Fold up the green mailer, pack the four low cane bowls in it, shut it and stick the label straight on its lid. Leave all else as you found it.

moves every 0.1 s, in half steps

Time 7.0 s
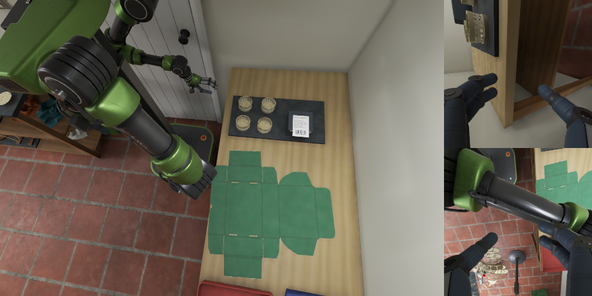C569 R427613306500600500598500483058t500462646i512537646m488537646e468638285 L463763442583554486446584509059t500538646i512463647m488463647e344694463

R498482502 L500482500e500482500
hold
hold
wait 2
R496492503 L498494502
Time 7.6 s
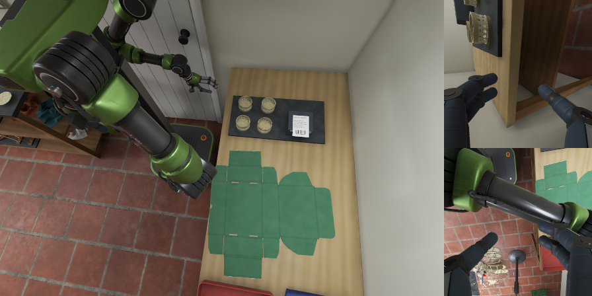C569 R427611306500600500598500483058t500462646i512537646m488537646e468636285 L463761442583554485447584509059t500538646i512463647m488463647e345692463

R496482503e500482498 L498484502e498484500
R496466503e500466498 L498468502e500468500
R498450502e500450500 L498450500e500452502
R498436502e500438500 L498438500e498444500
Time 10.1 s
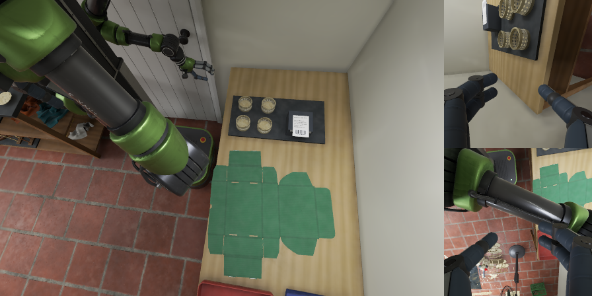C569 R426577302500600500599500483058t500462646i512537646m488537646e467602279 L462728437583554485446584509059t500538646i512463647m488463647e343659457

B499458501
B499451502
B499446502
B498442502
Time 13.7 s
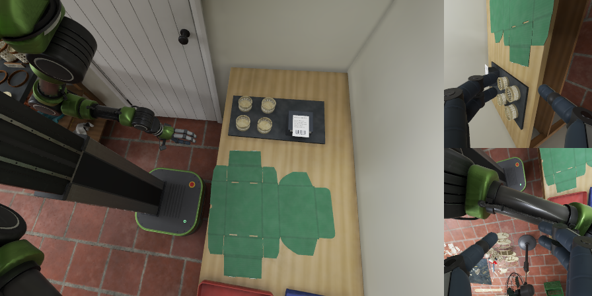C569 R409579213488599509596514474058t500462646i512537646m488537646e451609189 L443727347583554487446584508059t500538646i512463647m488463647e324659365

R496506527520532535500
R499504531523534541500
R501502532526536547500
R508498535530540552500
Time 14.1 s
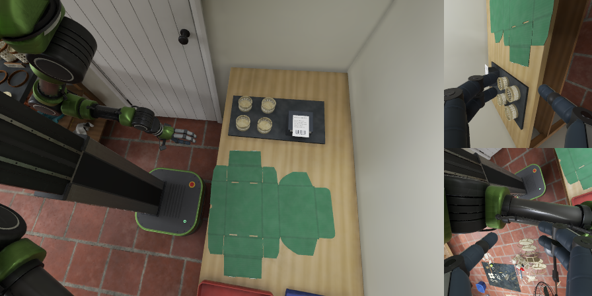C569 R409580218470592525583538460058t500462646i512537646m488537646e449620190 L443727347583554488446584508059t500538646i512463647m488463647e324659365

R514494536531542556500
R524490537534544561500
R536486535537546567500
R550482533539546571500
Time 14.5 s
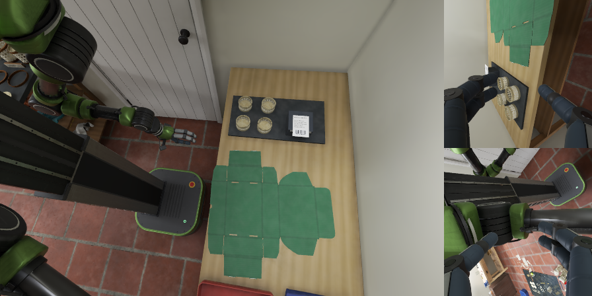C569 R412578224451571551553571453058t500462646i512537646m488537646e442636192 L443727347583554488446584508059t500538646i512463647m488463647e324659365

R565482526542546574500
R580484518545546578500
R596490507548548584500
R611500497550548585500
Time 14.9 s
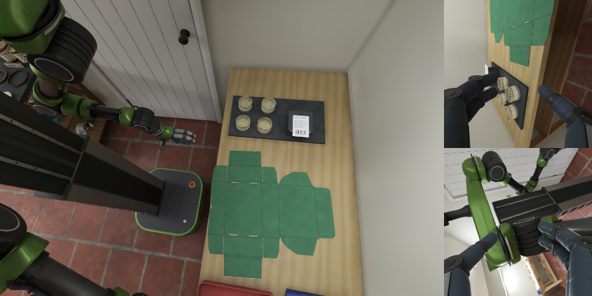C569 R425574228445530578504594467058t500462646i512537646m488537646e432654198 L443727347583554488446584508059t500538646i512463647m488463647e324659365

R625514482552548587500
R635532469554546587500
R642554453556548588500
R649580440558548588500
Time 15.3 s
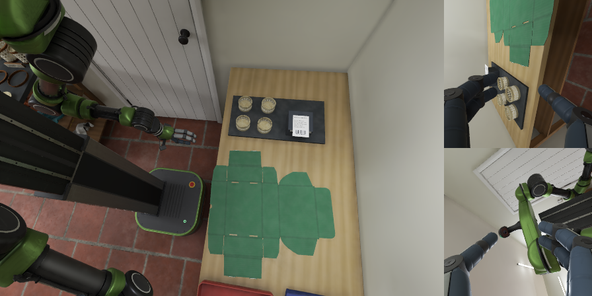C569 R444576224462485591458591497058t500462646i512537646m488537646e418671208 L443727347583554488446584508059t500538646i512463647m488463647e324659365

R651608428562552585500
R654642421564558583500
R659680418561568579500
R666716425552582575500
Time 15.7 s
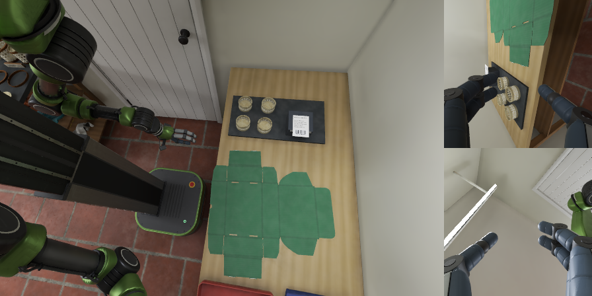C569 R474597210514441580427548548058t500462646i512537646m488537646e400684224 L443727347583554488446584508059t500538646i512463647m488463647e324659365

R669736441533592568500
R662736462512594563500
R649722481494586562500
R632704491483576561500
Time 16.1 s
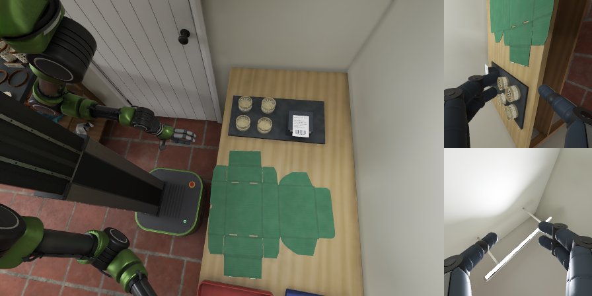C569 R503635200569447549451515586058t500462646i512537646m488537646e388688237 L443727347583554488446584508059t500538646i512463647m488463647e324659365

R615690498478566564500
R600678507476556567500
R585672513476546569500
R570668521479536572500
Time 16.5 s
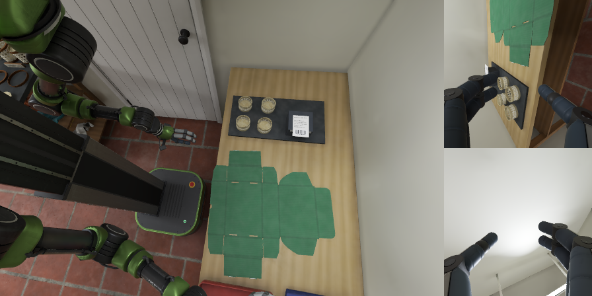C569 R521667199595482525477514596058t500462646i512537646m488537646e387689240 L443727347583554488446584508059t500538646i512463647m488463647e324659365

R558668531484528575500
R543666542488518579500
R526660549492510580500
R512650551496504580500
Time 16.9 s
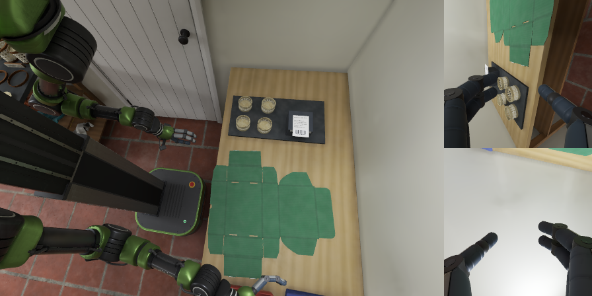C569 R529692203597520512485514598058t500462646i512537646m488537646e391688241 L443727347583554487446584508059t500538646i512463647m488463647e324659365

R498636553502498577500
R490618550509494571500
R483596545516494566500
R482576537523494559500
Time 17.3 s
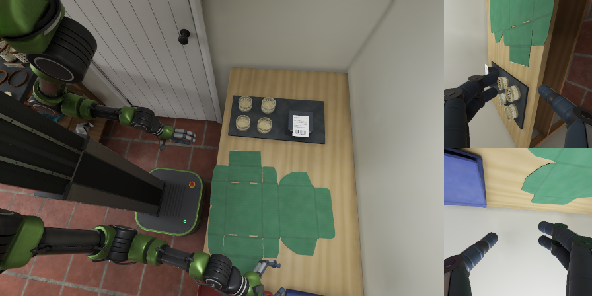C569 R528717212577562515480501598058t500462646i512537646m488537646e398687241 L443727347583554487446584508059t500538646i512463647m488463647e324659365

R481556531526494551500
R482538525529496544500
R483524521530496536500
R484512517529498532500
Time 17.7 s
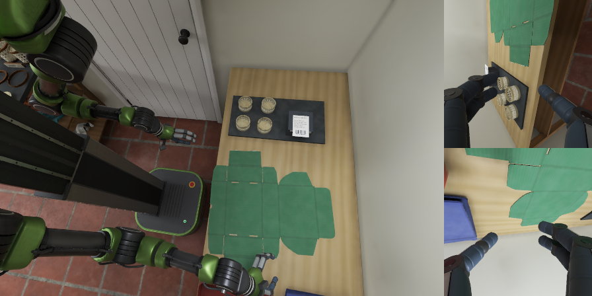C569 R525726218558576528480480596058t500462646i512537646m488537646e405684239 L443727347583554487446584508059t500538646i512463647m488463647e324659365

R486504512526498526500
R489498510523498521500
R491496509521498517500
R493494507516498512500
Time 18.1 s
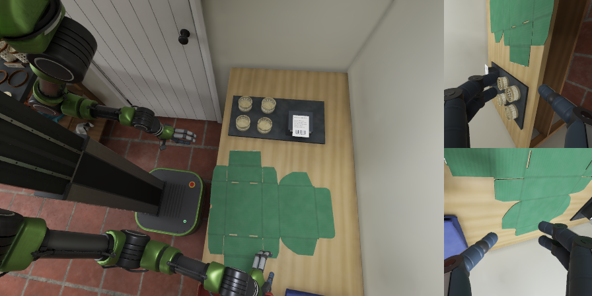C569 R523727220548578540482464592058t500462646i512537646m488537646e411682236 L443727347583554487446584508059t500538646i512463647m488463647e324659365

R495496505511498508500
R494496503
hold
R498498502500500502500
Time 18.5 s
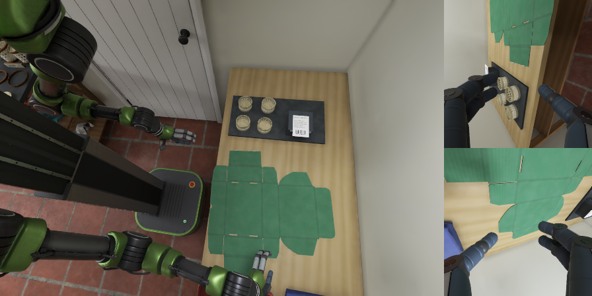C569 R523726221545578544483459589058t500462646i512537646m488537646e412682235 L443727347583554487446584508059t500538646i512463647m488463647e324659365

hold
hold
R498498500
R498500500 L502500500
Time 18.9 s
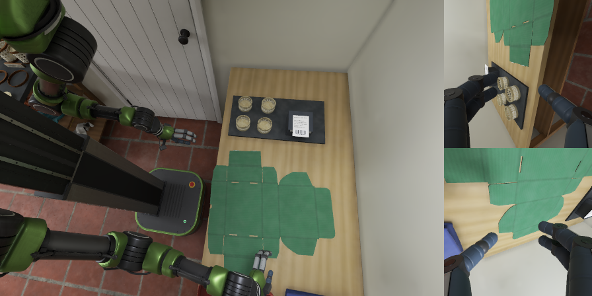C569 R523726221544578544484458589058t500462646i512537646m488537646e413682235 L443727347583554487446584508059t500538646i512463647m488463647e324659365

R498524500 L556508493506516497500
R498556500 L623520487515534496500
R498584500 L685528481521550493500
R500596498 L711532477525556492500
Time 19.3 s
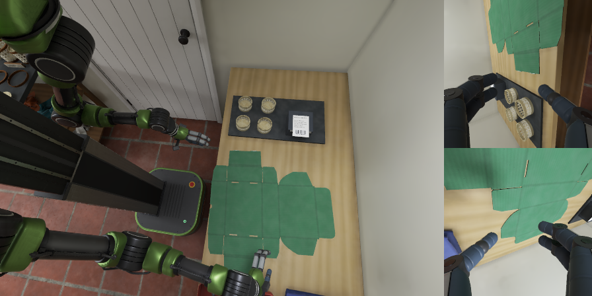C569 R522735221544578544483458589058t500462646i512537646m488537646e412682235 L463731344581553476452584525059t500538646i512463647m488463647e337671358

R502598500 L693532480525558492500
R500596500500500498500 L661530481525558492500
R496570501 L625530482525560492500
R494538501 L604530482525560492500
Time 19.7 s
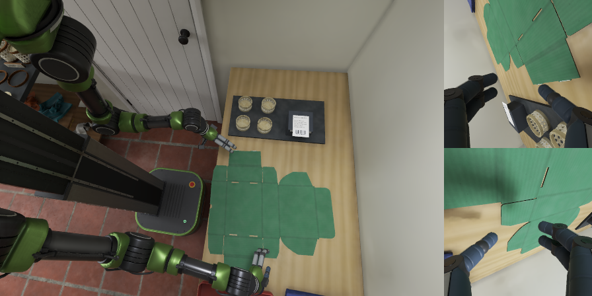C569 R523750221544578545483458589058t500462646i512537646m488537646e414681235 L490736340572554457469581550059t500538646i512463647m488463647e366685355

L593530483525560492500
L588530482525558492500
L586532482525558490500
L586532480527558490500
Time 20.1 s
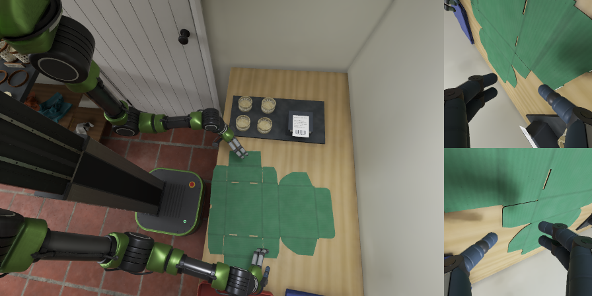C569 R523751221544578544483459589058t500462646i512537646m488537646e414681235 L503741337560557444490575566059t500538646i512463647m488463647e385689355

R498498500 L588532482527558490500
L590530480527558492500
L598530481525558492500
L604528480525558492500
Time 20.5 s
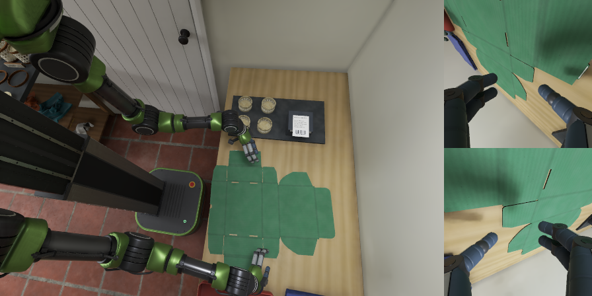C569 R523751221544578544483459589058t500462646i512537646m488537646e414681235 L520748332540564435522563575059t500538646i512463647m488463647e405688355

L583520485519544493500
L547510491
hold
hold
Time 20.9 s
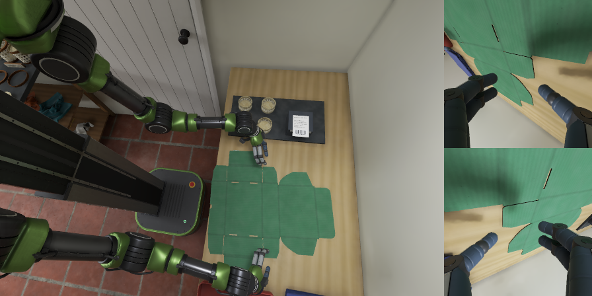C569 R523751221544578544483459589058t500462646i512537646m488537646e414681235 L529750331532568433535557574059t500538646i512463647m488463647e419686355

hold
hold
hold
hold
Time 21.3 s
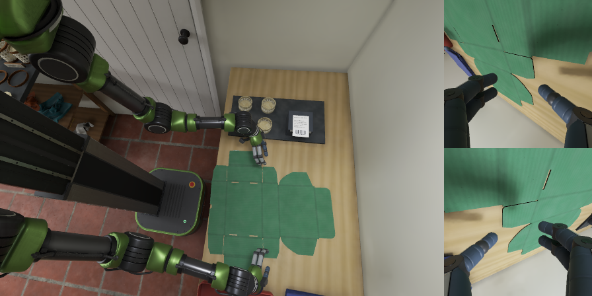C569 R523751221544578544483459589058t500462646i512537646m488537646e414681235 L528750331532568434534557575059t500538646i512463647m488463647e419686355

R500500500
R500498498
hold
hold
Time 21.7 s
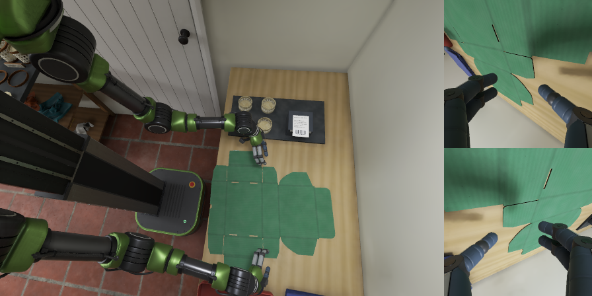C569 R523751220544578544483459589058t500462646i512537646m488537646e414681235 L528750331532568434534557575059t500538646i512463647m488463647e419686355

hold
R498530502 L498530502
R498558502 L500558502
R496568503 L498568502
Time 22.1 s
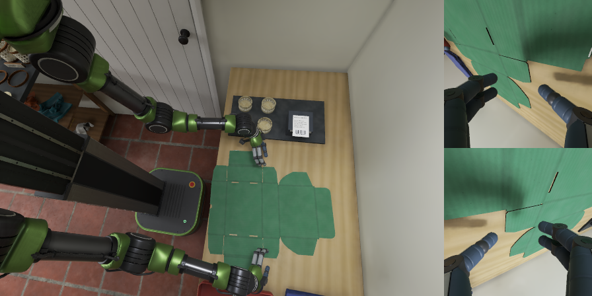C569 R523757220544578545483459589058t500462646i512537646m488537646e415680234 L529756331532568434534557575059t500538646i512463647m488463647e420685355

R498554500 L498556500
R498532500 L498532500
hold
Rt500497500
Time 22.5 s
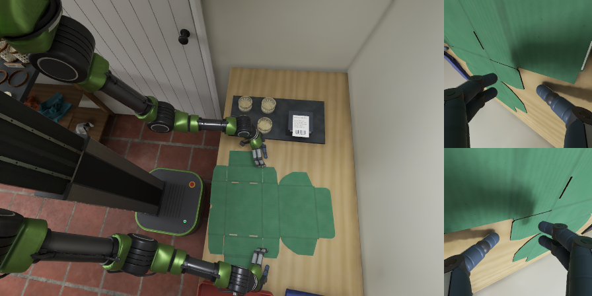C569 R523761220545578544483459590056t500464645i512537646m488537646e418679234 L529760331533567434535557575056t500535645i512463647m488463647e423684355

Lt500504500
Rt500496501 Lt500505501
Rt500495501 Lt500506501
R485506506t500494501 L486504500t500507501
R467502511t500493501 L474502504t500508501
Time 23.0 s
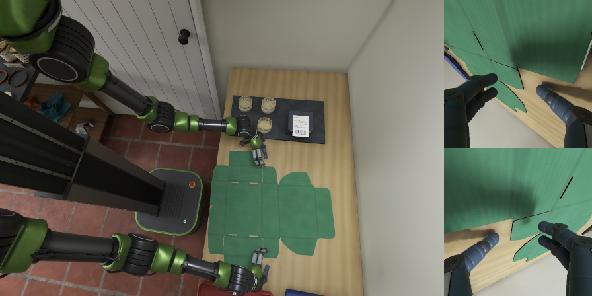C569 R523761220545578544483460590055t500464645i512537646m488537646e418679234 L529760331533567434535556575056t500535645i512463647m488463647e423684355

R446500517t500493501 L459500510t500508501
R430500519503502504500 L446498515498502502500t500509501
R421502523503504504500t500495501 L436500518500504502500
R415502524502506502500 L432500519500506502500t500508500
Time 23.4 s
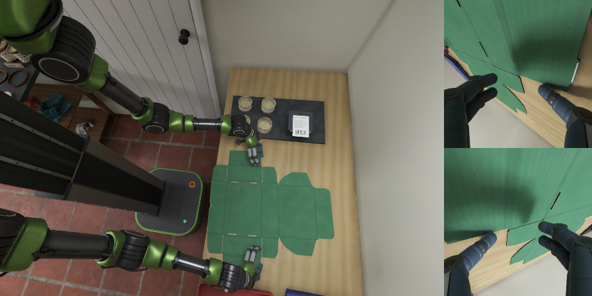C569 R515761223545578543484459590060t500460646i512537646m488537646e407684237 L522759333532567434536556575059t500539646i512463647m488463647e415687355

R411504524 L432504521500506502500
R411504524502506502500 L432504521499506504500
R411504524502506502500t500498500 L432504521499506504500
R411504524502506502500t500499500 L430504521498506502500t500504500
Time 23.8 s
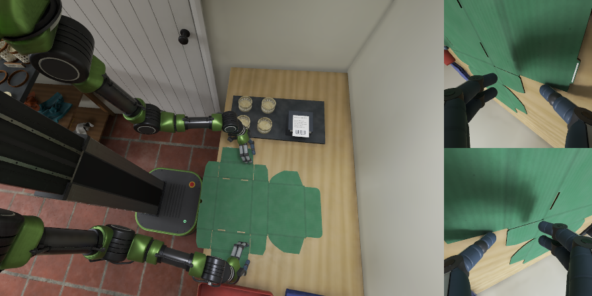C569 R501760226547578542486459590061t500459646i512537646m488537646e392688241 L512759337530568433538556573061t500540646i512463647m488463647e406688356

R411504524502506502500 L430504521500506502500
R411504524502506502500 L428504519500506502500
R409504524502506502500t500499500 L430504519500506502500t500503500
R409504524502506502500t500499500 L430504519498506502500
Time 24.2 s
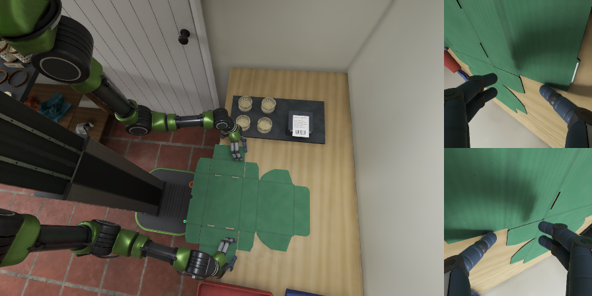C569 R487760230548578541489459591060t500460646i512537646m488537646e377689245 L502759340528568432540556572061t500540645i512463647m488463647e396689355

R424504520503506504500 L442504517498506502500
R452504514t500500499 L461504510t500502501
hold
R490504504500500502500
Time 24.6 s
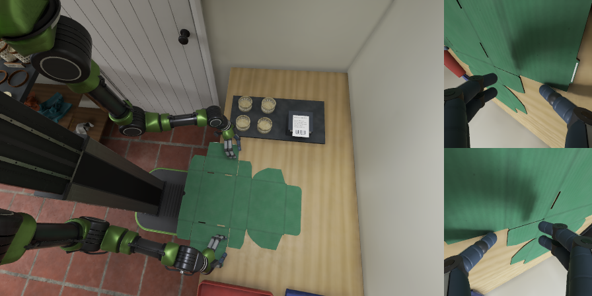C569 R478761233549578540492459591059t500461645i512537646m488537646e369689247 L495759342526567431542556571060t500540646i512463647m488463647e391689354

hold
Rt500500501 Lt500502500
R491498507t500504501i500496500m500496500 L495502497
R477480532501502508500t500512501i500488500m500488500 L507498493499502504500
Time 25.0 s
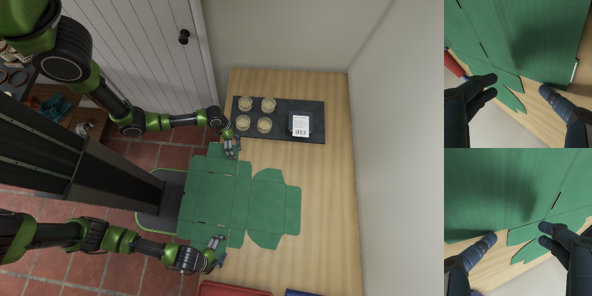C569 R478761233549578539492459591058t500461645i512537646m488537646e368689248 L495759342526568431542556571060t500539646i512463647m488463647e391689354

R459464561499502516500t500512500i500488500m500488500 L522492484497502507500
R438464583497502521500t500512500i500488500m500488500 L532490475494502513500
R424480593496502523500t500512500i500488500m500488500 L537490466493504517500
R414496599496502525500t500507500i500495500m500495500 L534492460491506522500t500499500
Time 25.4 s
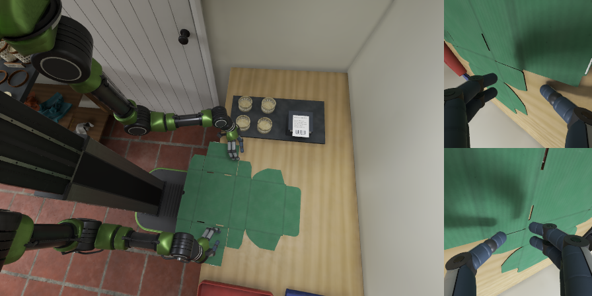C569 R470756245541583538497460592029t500476646i512522647m488522647e362688247 L499758339521567429539560569062t500541646i512463647m488463647e397689355

R410502599498502525500t500508497i500494498m500494498 L532494459491506522500t500498500
R410504599498502525500t500503500i500497500m500497500 L521496468494504515500
R410506599498502525500t500507498i500495499m500495499 L511496482
R410506599496502525500t500515494i500488496m500488496
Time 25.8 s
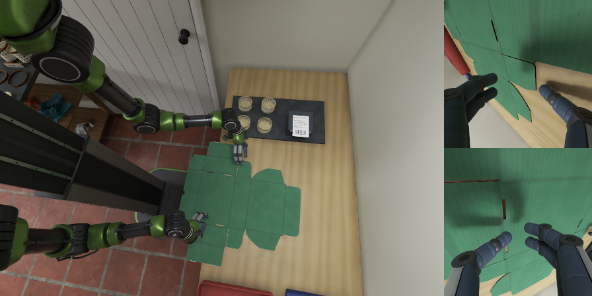C569 R455757261530589535504462592016t500483645i512517646m488517646e356687241 L503758333513566426535566566060t500540646i512463647m488463647e406688356

R412508599498502525500t500501501i500498501m500498501
R425520603498502525500t500502500i500497500m500497500
R441532602497500523500t500509496i500492497m500492497
R463540577499500518500t500496502i500502501m500502501
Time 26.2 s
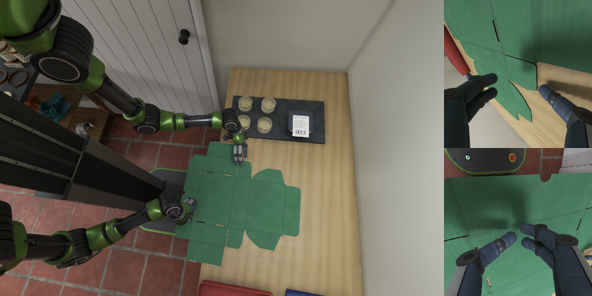C569 R442760278518593532510465593001t500492642i512510645m488510645e359687236 L503758333513566426535566566060t500539646i512463647m488463647e407688356

R481542544i500505502m500505502
R492540515
R496538503t500495502 L497498496
R498528500 L495500481
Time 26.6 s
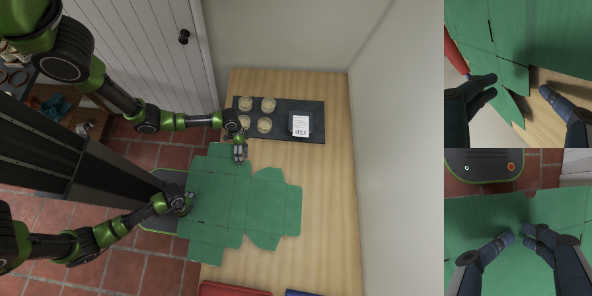C569 R440767283514594532512466593011t500486645i512514646m488514646e363688237 L504758333513566426535567566060t500539646i512463647m488463647e407688356

Rt500497501 L492500463
Rt500497501 L490500449
R498498498 L490500447
R498478498 L492500459
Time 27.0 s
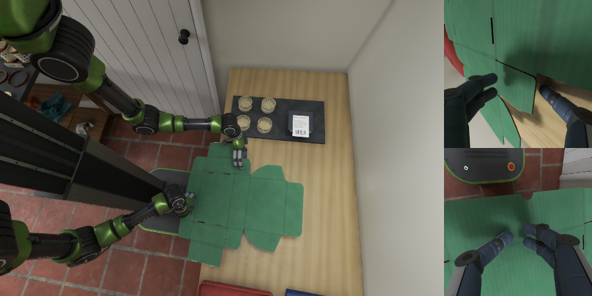C569 R440769283513594533512466593013t500485646i512514646m488514646e364688238 L503758326513567426535566566060t500539646i512463647m488463647e405688355

R504458497
R532448495t500498500
R566450492
R599466486
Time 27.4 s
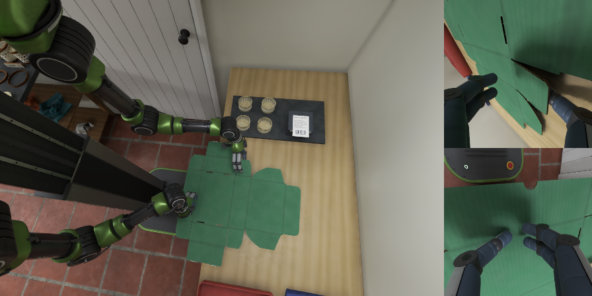C569 R444762282514593533512466593014t500483646i512514646m488514646e365688239 L502758323513566426535566566060t500540646i512463647m488463647e405689354

R617484482t500501500 Lt500499499
R624498480
R622504481t500502500
R597512485
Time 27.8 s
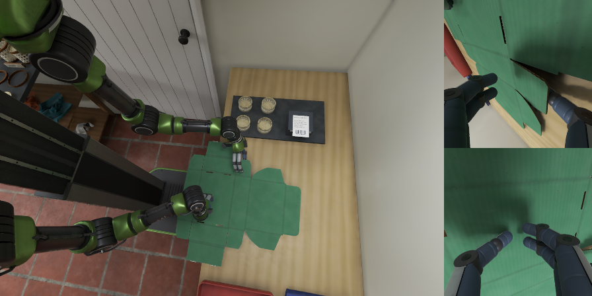C569 R464760279513594533512466593014t500484646i512514646m488514646e379689247 L502758323513566426535567566059t500539645i512463647m488463647e405689354

R567522489
R536532494
R515536496 L498494498
R506528499 L496472486502500502500t500499501
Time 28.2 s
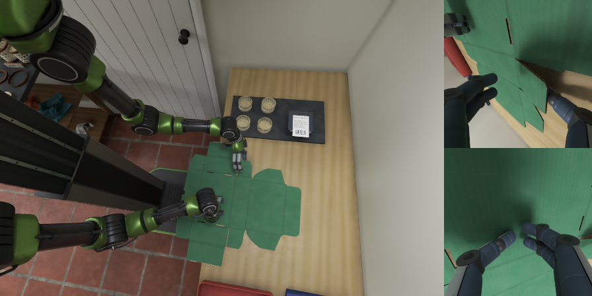C569 R473764278513594533512466593007t500490643i512514646m488514646e388688249 L502758323513566426535566566060t500539645i512463647m488463647e405688354

Rt500493502 L496450472507498505500
R501518504t500490504 L498438452516494510500
Rt500487505 L500442435525492514500
Rt500485507 L498456421531492515500
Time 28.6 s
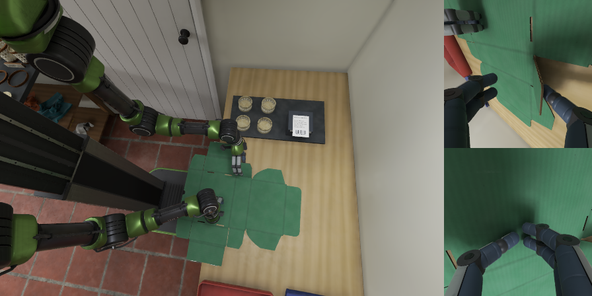C569 R473765277513594532512466593004t500493641i512514646m488514646e388688249 L501750317511572432531563572060t500540646i512463647m488463647e405688353

Rt500483507 L497470413533492517500
Rt500481508 L494490410533494517500t500498500
Rt500480508 L496506410531496515500
Rt500478508 L493528416522498513500t500498499
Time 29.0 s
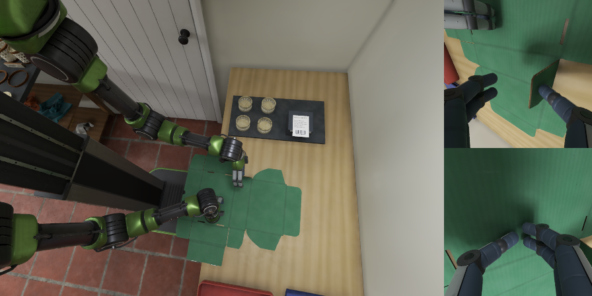C569 R474764277513594532512466593005t500492641i512514646m488514646e389688249 L500747305507583445523552582060t500539646i512463647m488463647e412687348

Rt500477508 L492542424
Rt500475508 L492558436
Rt500474509 L494566450
R498520502t500472508 L497552468
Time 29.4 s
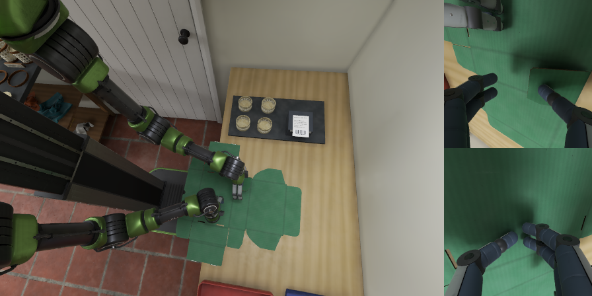C569 R474764278513594532512466593006t500491643i512514646m488514646e389688249 L499755292504588452520546586058t500538645i512463647m488463647e417685342

Rt500472508
Rt500471507
Rt500471507 Lt500501501
Rt500470507
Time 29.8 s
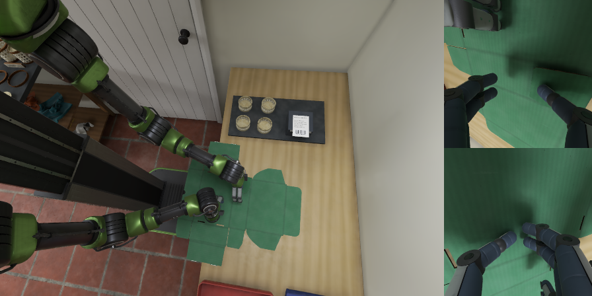C569 R474764278514594532512466593008t500489644i512514646m488514646e389688250 L498758291505588453520545587057t500537644i512463647m488463647e418685341

Rt500470507 Lt500502501
Rt500469507 L501486504t500502502
L503448522t500503502
Rt500468506 L508422551491500497500
Rt500467506 L512418587485502494500
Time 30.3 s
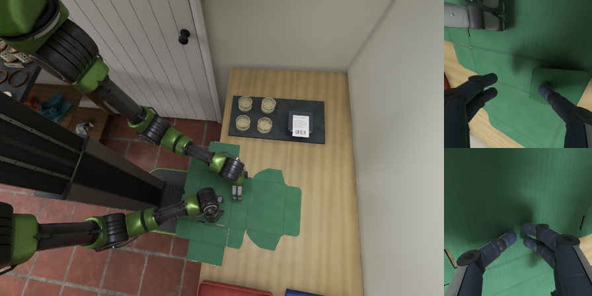C569 R474764278513594533512466593008t500489644i512514646m488514646e389688249 L499752293505587452521546586060t500539646i512463647m488463647e416686343

Rt500466506 L502430605479496493500
L487432607475482498500t500499499
Rt500466506 L455444584474470502500
Rt500466506 L419470551475462506500
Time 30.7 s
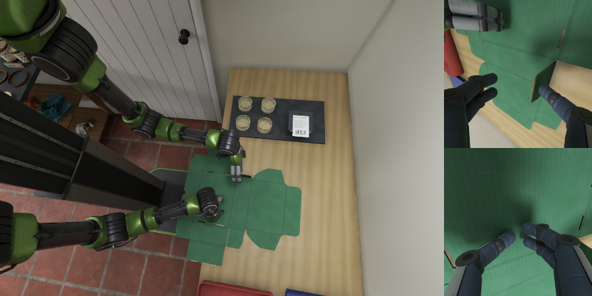C569 R474763278513594533512466593009t500488644i512514646m488514646e389688250 L497740310511580441515557581059t500539646i512463647m488463647e406688351

Rt500466506 L386500522479458507500
L367518507481456507500
Rt500465506 L360526500481456507500
L360528498481456507500
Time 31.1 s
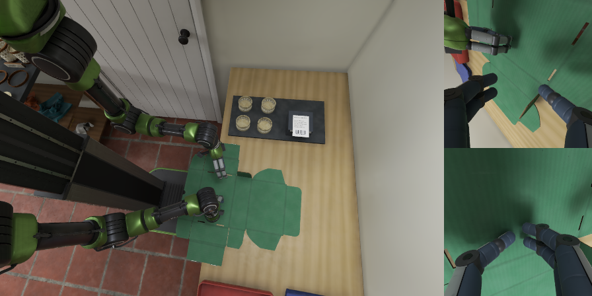C569 R474763278513594533512466593010t500488644i512514646m488514646e389688250 L477740313523573436494567574059t500539646i512463647m488463647e382689357

L360530498479456507500
L360530496481456509500
L360530496481458509500
Rt500464505 L362530495481458507500
